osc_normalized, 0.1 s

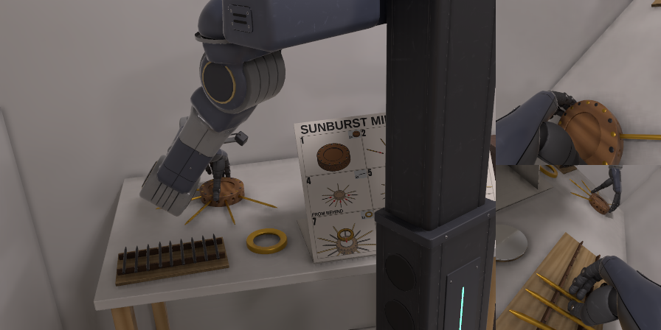R 382 -433 828, 0 1 -100, 46 89 0, 7, tips 15 36 125, 24 58 125, 6 58 125, -10 40 66, -21 39 59. L 575 11 831, 0 0 -100, -74 67 1, 96, tips 15 18 121, 21 -111 121, 4 -111 123, -13 -106 122, -28 -103 103. Base. Camera -626 634 1479, 79 -47 -40, -54 -84 -9

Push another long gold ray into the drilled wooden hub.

[0.000, 0.000, 0.000, 0.000, 0.000, 0.000, 1.00, 0.000, 0.008, 0.000, 0.000, 0.000, 0.000, 0.000, -0.007, 0.000, 0.000, 0.000, 0.000, 0.000, 0.000, 0.000, 0.000, 0.000, 0.000, 0.000, 0.000, 0.000, -1.00, 0.000, 0.000, 0.000, 0.000, 0.000, 0.000, 0.000, 0.000, 0.000, 0.000, 0.000, 0.000, 0.000, 0.000, 0.000, 0.000, 0.000, 0.000]
